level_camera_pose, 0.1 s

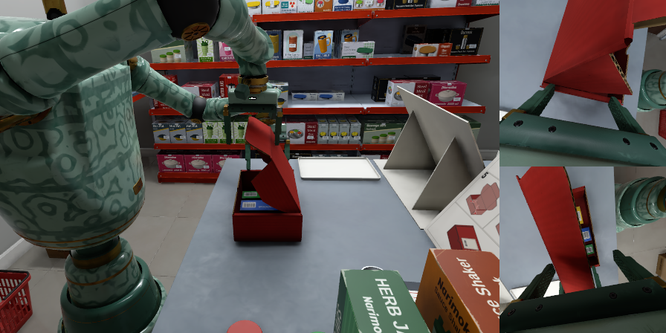R 0 250 711, -3 100 1, -100 -3 6, 108. L 40 367 809, -2 86 -52, -100 -1 3, 100. Base. Camera 1301, -1 41 91, 100 3 0
R500562428497600501400497506108 L510592452498586448400499503100 B500500500

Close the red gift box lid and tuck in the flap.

R494564428481598501402481506108 L510594452498586449400500504100
